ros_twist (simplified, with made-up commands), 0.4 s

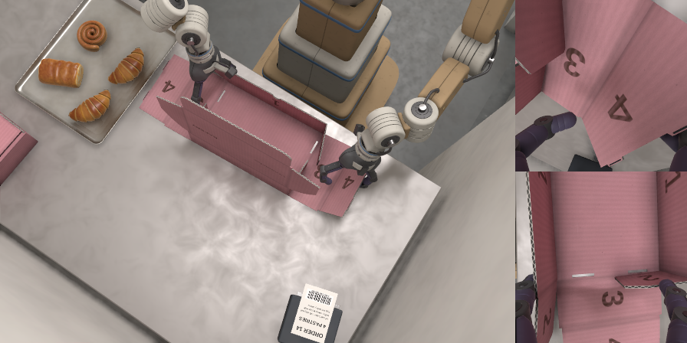R 428 -129 75, 15 24 -96, 99 -7 13, 126, tips 0 -75 145, 0 75 146. L 461 248 50, 42 -6 -90, -46 85 -27, 51, tips 0 34 132, 0 -33 133. Base. Camera 780 220 1360, -18 -12 -98, -53 85 -1

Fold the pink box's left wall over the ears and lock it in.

right_twist: {linear: {x: 0.000, y: -0.002, z: 0.000}, angular: {x: 0.00, y: 0.00, z: 0.00}}
right_gripper: {position: 0.124}
right_thumb: {thumb_x: 0.000, thumb_y: 0.005, thumb_z: 0.001}
right_index: {index_x: 0.000, index_y: 0.000, index_z: 0.000}
left_twist: {linear: {x: 0.001, y: -0.144, z: 0.147}, angular: {x: 0.19, y: -0.02, z: -0.16}}
left_gripper: {position: 0.063}
left_thumb: {thumb_x: 0.000, thumb_y: 0.012, thumb_z: 0.014}
left_index: {index_x: 0.000, index_y: -0.011, index_z: 0.017}
cmd_vel: {linear: {x: 0.000, y: 0.000}, angular: {z: 0.000}}
